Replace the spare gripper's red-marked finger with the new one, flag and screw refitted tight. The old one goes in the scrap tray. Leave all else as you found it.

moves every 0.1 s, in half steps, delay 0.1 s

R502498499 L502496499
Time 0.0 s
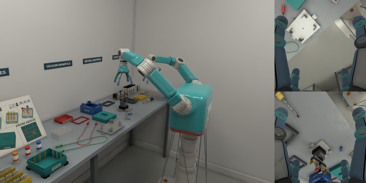C516 R536609730501600500455500411126t500427623i572500623m500572623r428500623e603568753 L479590628500600500545500589126t500573623i573500623m500427623r427500623e518552568

R502492499 L502492499e494502497
R504480498e497494504 L504480498e483504493
R504464498e497486506 L504464498e477498491
R502452499e496476505 L502452499e478488496
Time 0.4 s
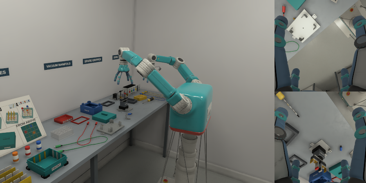C516 R537606729501600500455500410126t500427623i572500623m500572623r428500623e603567753 L479588628500600500545500589126t500573623i573500623m500427623r427500623e516552567

R502442499e496466500 L502444499e480482501
R502446499e496466500 L502446499e485480501
R502452499e496466502 L502452499e489476501
R502456499e498466501 L502456499e491474500
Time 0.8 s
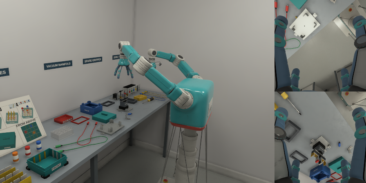C516 R537595729501600500455500411126t500427623i572500623m500572623r428500623e602560753 L479576628500600500545499589126t500573623i573500623m500427623r427500623e512549567

R502458499e498466501 L502456499e492474502
R502456499e498468501 L502456499e490476503
R502458499e496470502 L502458499e488478504
R500464500e497472504 L500464500e488482502
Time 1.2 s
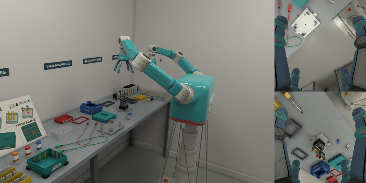C516 R537586729501600500455500411126t500427623i572500623m500572623r428500623e601553753 L479567628500600500545500589126t500573623i573500623m500427623r427500623e510543568

R500476500e497480506 L500476500e486488498
Re498494505 Le488500499
hold
hold
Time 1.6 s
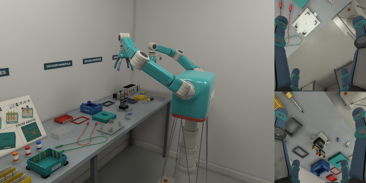C516 R536583730501600500455500411126t500427623i572500623m500572623r428500623e601549754 L479564628501600500545499589126t500573623i573500623m500427623r427500623e507540568

hold
R504494498
B500500498
B500500489
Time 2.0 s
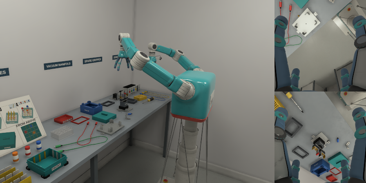C516 R536582730501600500455500411126t500427623i572500623m500572623r428500623e601549754 L479564628501600500545499589126t500573623i573500623m500427623r427500623e507541568

B500500473
R504496500 B500499457
R505496502 L505496502 B500498445
L502498504 B500496437
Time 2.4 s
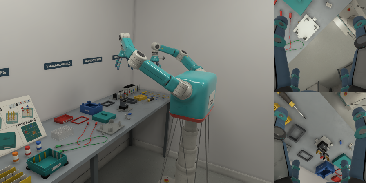C516 R546582735501600500447500415126t500427623i572500623m500572623r428500623e609549754 L479563639500600500553499585126t500573623i573500623m500427623r427500623e503541575

B500494432
R501498502 B500492432
B500489438
B500487447
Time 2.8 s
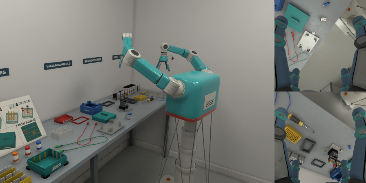C516 R568582745501600500432500427126t500427623i572500623m500572623r428500623e633549751 L483564664501600500569500573126t500573623i573500623m500427623r427500623e494541596

R499498498 B501485458
B501483472
B502481487
R500496496 B506481487
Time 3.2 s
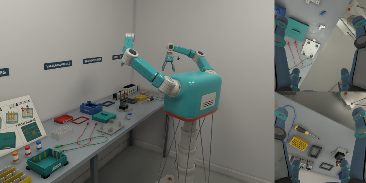C516 R579582748501600499425500434126t500427623i572500623m500572623r428500623e648549746 L487564676501600500576500565126t500573623i573500623m500427623r427500623e490541610

B513480478
B521479475
B529479473
B534479463
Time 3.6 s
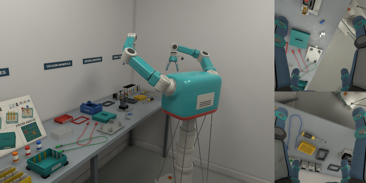C516 R591582755500600500417500444126t500427623i572500623m500572623r428500623e657549745 L491563694500600500583500556126t500573623i573500623m500427623r427500623e487541625

B538478455
B541476451
B542475449
B540473450
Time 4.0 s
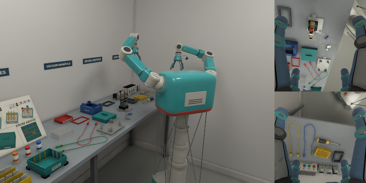C516 R606582768500600499408500461126t500427623i572500623m500572623r428500623e669549746 L496563729501600500592499539126t500573623i573500623m500427623r427500623e479541660

B538472456
B534470466
B528468476
B520467488
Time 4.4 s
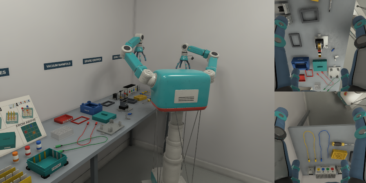C516 R623582779500600499402500479126t500427623i572500623m500572623r428500623e681549744 L507564761501600500598500521126t500573623i573500623m500427623r427500623e478541697

B513465503
L501492488
R499494494
L495496494
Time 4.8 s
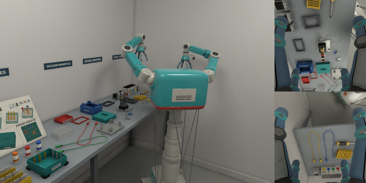C516 R624582783500600499402500480126t500427623i572500623m500572623r428500623e684549746 L508563766500600500598500519126t500573623i573500623m500427623r427500623e479541709

hold
hold
hold
L498498496
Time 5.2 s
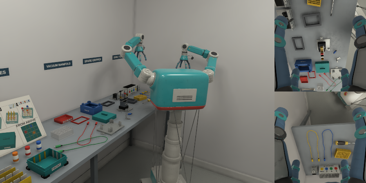C516 R623582783500600499402500480126t500427623i572500623m500572623r428500623e681549748 L507564765501600500598500520126t500573623i573500623m500427623r427500623e478541706

hold
hold
hold
Li501500500r499500500 B500500500
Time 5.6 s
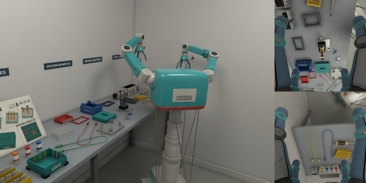C516 R623582783500600499402500480126t500427623i572500623m500572623r428500623e682549747 L507563765501600500598499520126t500573623i573500623m500427623r427500623e478541706

Li506500497r494500497
Li512500494r488500494
Li515500491r485500491
Li514500491r486500491
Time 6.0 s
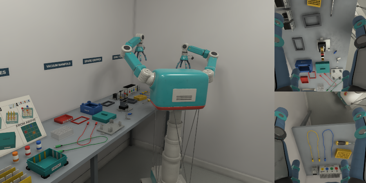C516 R623582783500600499402500480126t500427623i572500623m500572623r428500623e682549748 L507564766501600500598500519126t500573623i581500619m500427623r419500619e478541707

Li511500492r489500492
Li508500494r492500494
Li506500495r494500495
hold
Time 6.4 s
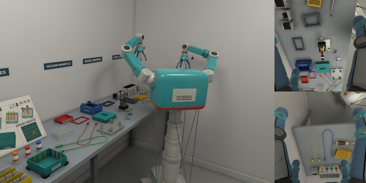C516 R623582783500600499402500480126t500427623i572500623m500572623r428500623e682549748 L507564766501600500598499520126t500573623i594500610m500427623r406500611e478541706

R503500494 L501500497500498500500t500493500m500507500
R510510484e517494489 L506506499500490500500t500488500m500512500e502492495
R519524472e533492481 L512514501500478500500t500489500m500511500e504486491
R529540456 L520524503500464500500t500491500m500511500e505484493
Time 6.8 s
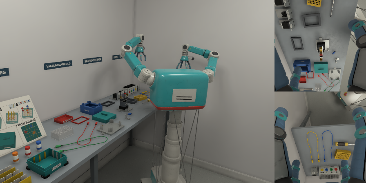C516 R624584781500600499402500480126t500427623i572500623m500572623r428500623e683548746 L508565766501600500597500525114t500563624i596500608m500436624r404500608e478540706

R533546451 L528538506500448500500t500494500m500511500e506492499
R529538460 L537552510501432502500t500495500m500511500
R518522475500500500500 L541562513501420502500t500495500m500511500
R507508487 L541564513502416499500t500494500m500511500
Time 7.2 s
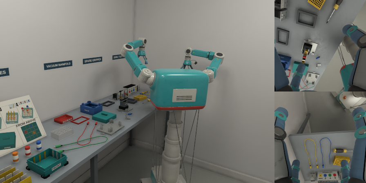C516 R630593772500600500402500480126t500427623i572500623m500572623r428500623e693550742 L515575768500600500578501563093t500555624i596500608m500449623r404500608e479538706

L542566512502414499500t500493500m500511500
L543566513500412500500t500492500m500512500
L543566513500410500500t500492500m500510500
L545566513500410500500t500492500m500505500
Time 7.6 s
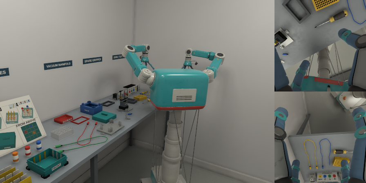C516 R631594771500600500402500480126t500427623i572500623m500572623r428500623e695550741 L524590771500600499524501597071t500546624i596500608m500462624r404500608e482541710

L543566513502412499500t500491500m500504500
L543566513503412501500t500498499m500505499
L542568512501412502500t500488497i497500503m500520494r503500503
L540570511500412500500t500494500i500500501m500501500r500500501
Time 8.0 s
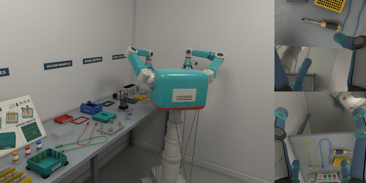C516 R630594771500600499402500480126t500427623i572500623m500572623r428500623e695550741 L533605774500600500459500591057t500539623i596500608m500468623r404500608e488544715

L534576509502422499500m500495501
L526584507502444499500m500491502
L518590504500468500500i501500499r499500499
L508594503
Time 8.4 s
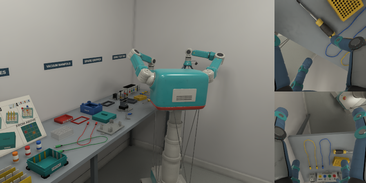C516 R631594771500600499402500480126t500427623i572500623m500572623r428500623e695550741 L540623776500600500421500561051t500533623i595500610m500469623r405500610e495549721

L503592501
L501580497
L501562497e508526511
L501540497e505516506
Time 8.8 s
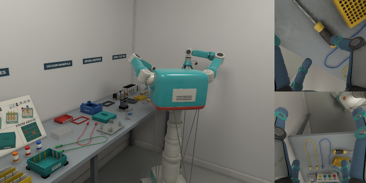C516 R630594771500600499402500480126t500427623i572500623m500572623r428500623e695550741 L540642776500600499419501559051t500533623i595500610m500468623r405500610e497559725

L502520499
L499508498
hold
hold
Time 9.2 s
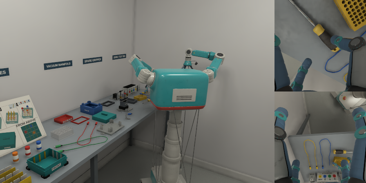C516 R630594771500600499402500480126t500427623i572500623m500572623r428500623e695550741 L540647776500600499419500559051t500533623i595500610m500468623r405500610e498562727

hold
hold
R499496498 L501494497
R501494497 L501492497
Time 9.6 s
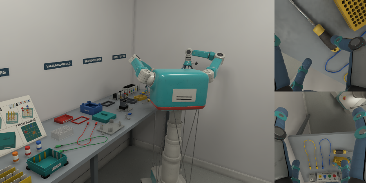C516 R631594771500600499402500480126t500427623i572500623m500572623r428500623e695550741 L540647776500600499419500559051t500533623i595500610m500468623r405500610e497562727

hold
hold
hold
L500506500
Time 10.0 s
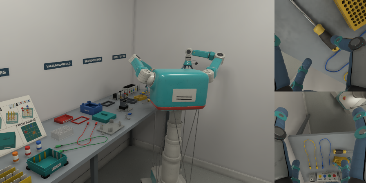C516 R631593771500600499402500480126t500427623i572500623m500572623r428500623e695550741 L541646776500600499419500559051t500533623i595500610m500468623r405500610e497561726

L500514500
L503528501500502500500
L504542503503504501500
L502552504503504501500
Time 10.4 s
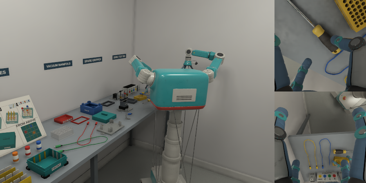C516 R631593771500600499402500480126t500427623i572500623m500572623r428500623e695550741 L541651776500600499420500559051t500533623i595500610m500468623r405500610e498564727

L500552504500504500500
L501550502500504500500
L501546502
L500538500
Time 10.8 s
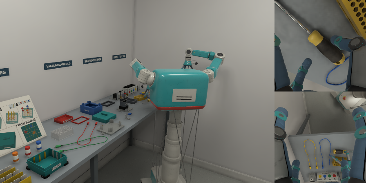C516 R631593771500600499402500480126t500427623i572500623m500572623r428500623e695550741 L541663778500600500421500562051t500533623i595500610m500468623r405500610e500571729

L500528500
L502518499
L501510497
L499502498
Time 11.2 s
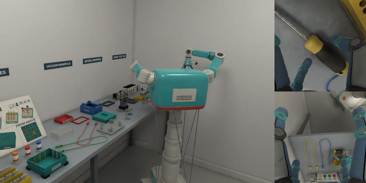C516 R631593771500600499402500480126t500427623i572500623m500572623r428500623e695550741 L541669778500600500421500562051t500533623i595500610m500468623r405500610e501576730

hold
hold
hold
L501500497t500491500m500508500
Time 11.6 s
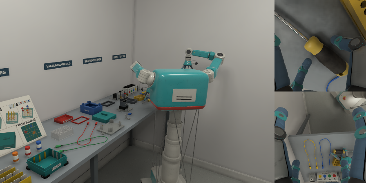C516 R631593771500600499402500480126t500427623i572500623m500572623r428500623e695550741 L541670778500600500421500562051t500533623i595500610m500468623r405500610e501577730

L499504498t500487500m500512500
L499506498t500487500m500512500
L499506498t500487500m500512500
Lt500494500
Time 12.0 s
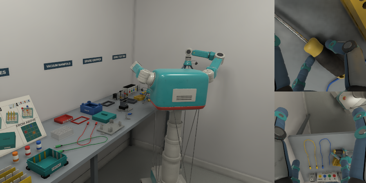C516 R631593771500600499402500480126t500427623i572500623m500572623r428500623e695550741 L541671778500600500421500562028t500519624i595500610m500478623r405500610e501578730

Lt500498499m500501499
Lt500489494i500500499m500516492r500500499
Lt500480487i498500502m500529481r502500502
Lt500474481i495500504m500536472r505500504
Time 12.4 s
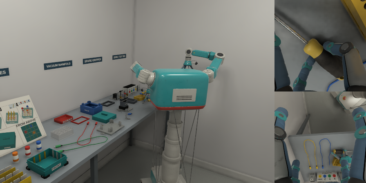C516 R631593771500600499402500480126t500427623i572500623m500572623r428500623e695550741 L541671778500600500421500562021t500516623i594500611m500481623r406500611e501578730

Li494500504m500535473r506500504
Rt500504500i496500500m500496500r504500500 Lt500475483i494500504r506500504
Rt500512500i488500500m500488500r512500500 L502490499i494500504r506500504
R499496498501498502500t500512500 L502478499i494500504r506500504
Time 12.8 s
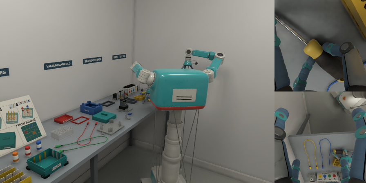C516 R631593771500600499402500480126t500430623i570500624m500570624r430500624e695550741 L541672778500600500421500562019t500515622i587500616m500482622r413500616e501578730

R496494497500490504500t500510499i490500499m500490499r510500499 L500458500
R491492496499478507500t500506499i490500499m500490499r510500499 L499440498i495500503r506500503
R481488499500460513500t500505500i489500500m500489500r511500500 L501420497
R474484498500444522500t500505500i488500500m500488500r512500500 L501404497
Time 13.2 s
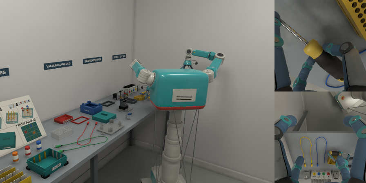C516 R629592771496600499405496468099t500443623i555500623m500555623r445500623e695551741 L541662778500600500421500562019t500515622i582500619m500482622r416500617e500573730

R470482498502432526500t500506500i487500500m500488500r512500500 L501392497i497500501r506500503
R468480499506426529500t500507500i488500500m500488500r512500500 L501388497
R465480498511424530500t500508500i488500500m500488500r512500500 L504388495t500476484i497500501
R465478498515426533500t500509500i495500500m500495500r505500500 L510392493501504497500i495500502m500536473
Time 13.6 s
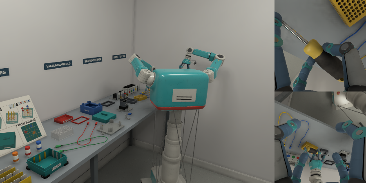C516 R621589772478597495435481426077t500451623i541500623m500541623r459500623e696554742 L541639778500600501421500562019t500515622i580500620m500482622r417500618e497560726

R467478497518428534500t500509500i495500500m500495500r505500500 L525404483506522481500
R468480499522428534500t500508500i499500500m500499500r501500500 L538418473514540461500
R465480498527430533500t500508499i485500497m500485497r515500497 L548430466520552449500
R463480499529432534500t500502500i499500500m500498500r502500500e501522506 L556436461526556446500
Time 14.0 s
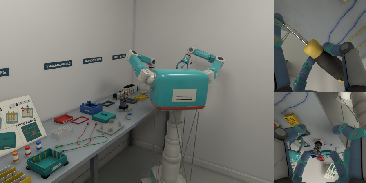C516 R614585772458590491488485402061t500461623i536500623m500536623r464500623e696559744 L548620774520598506436509577019t500515622i578500620m500482622r417500618e490551720

R466480500533434537500t500507499i491500498m500490498r510500498 L561442461532554449500
R468480499537436537500t500502501i505500501m500505501r495500501 L557448463535548455500
R467480497540438538500 L541460471530534466500
R465482498543440539500 L525474483520520478500
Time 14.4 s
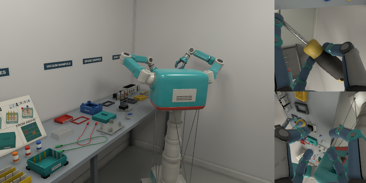C516 R605581772440579488537514408050t500466623i530500622m500530622r470500622e696565746 L561608766556582512473504596019t500515622i578500620m500482622r417500618e475556714

R463488499546444539500t500499500 L511486492510510488500e488508495
R461494498545450538500 Le499496498
R453506493530470523500i501500500 L501498497
R446518488511488508500
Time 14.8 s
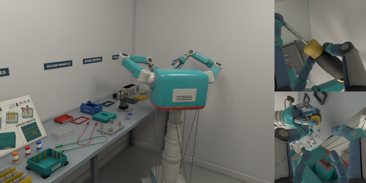C516 R597579772426565484559552438056t500465623i534500623m500534623r466500623e694574749 L563606765563576514479500598019t500515622i578500620m500482622r417500618e472558712

R444526484503498501500
R450528486
R463522490
R477512491
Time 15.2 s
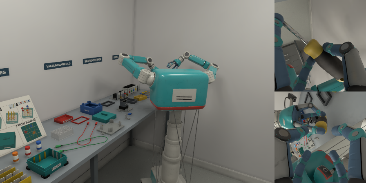C516 R585585769425564484559554440056t500465623i535500623m500534623r466500623e688577753 L563606765563576514479500598019t500515622i578500620m500482622r417500618e472558712

R490504494
hold
R499498498
hold
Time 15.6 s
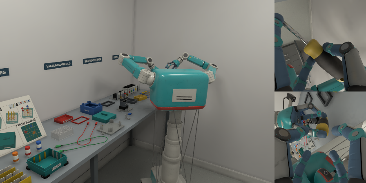C516 R583586769425564484559554440056t500465623i535500623m500534623r466500623e686578754 L563606765563576514479500598019t500515622i578500620m500482622r417500618e472558712

hold
hold
hold
L501498497
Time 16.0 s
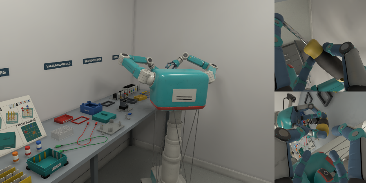C516 R583586769425564484559554440056t500465623i535500623m500534623r466500623e686578754 L563606765563576514479500598019t500515622i578500620m500482622r417500618e472558712

hold
hold
hold
B498500505
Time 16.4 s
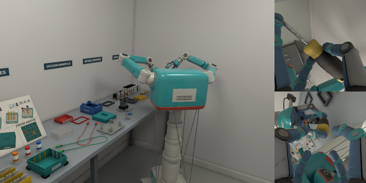C516 R583586769425564484559554440056t500465623i535500623m500534623r466500623e686578754 L563606765563576514479500598019t500515622i578500620m500482622r417500618e472558712

B491500519
B482500537
B477500547
R500494491 B478502549
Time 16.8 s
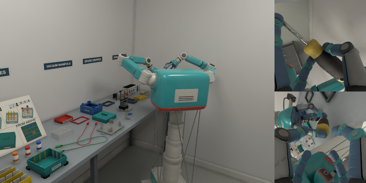C516 R578587764426564479563554444056t500465623i535500623m500534623r466500623e682578755 L558606758562576518472500596019t500515622i578500620m500482622r417500618e471558702

L500498500 B483504543
B491505530
B498505520
R503498501 L501498502 B501506518
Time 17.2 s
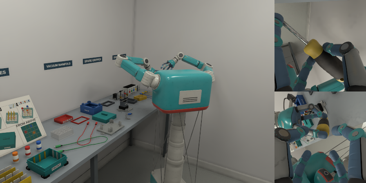C516 R570586756429565473568554450056t500465623i535500623m500534623r466500623e674578758 L551606749560576524464500593019t500515622i578500620m500482622r417500618e470558684

B503507524
B504508533
B505509537
B507511545
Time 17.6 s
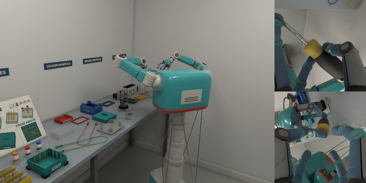C516 R560586755432565466572554457056t500465623i535500623m500534623r466500623e665578766 L542606746558576529455500589019t500515622i578500620m500482622r417500618e468558675

B508512553
B508514555
R499498498 L499498498 B509517558
R499498498 B510520559
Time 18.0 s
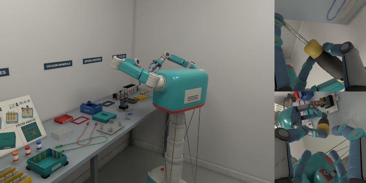C516 R539586752440564453580554473056t500465623i535500623m500534623r466500623e641578782 L523606739550576540438500578019t500515622i578500620m500482622r417500618e465558655

L497498499 B510522558
B509524558
B509527555
B508531550
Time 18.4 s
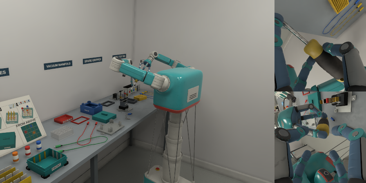C516 R514586742453564440584554492056t500465623i535500623m500534623r466500623e606578797 L502606726539576551421500561019t500515622i578500620m500482622r417500618e466558631

B507533547
B506535541
B505538533
B504540525
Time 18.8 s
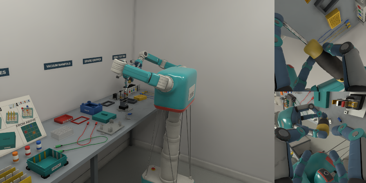C516 R496586731466565432584554509056t500465623i535500623m500534623r466500623e575578803 L487606713528576558410500544019t500515622i578500620m500482622r417500618e471558611

B503542516
B502544506
B501545503
hold
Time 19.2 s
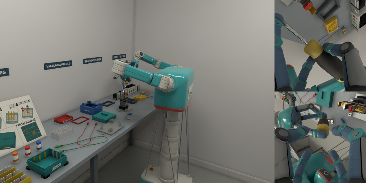C516 R490587727470565430583554514056t500465623i535500623m500534623r466500623e561578803 L482606708525576560408500539019t500515622i578500620m500482622r417500618e474558604

hold
R502498499
hold
hold
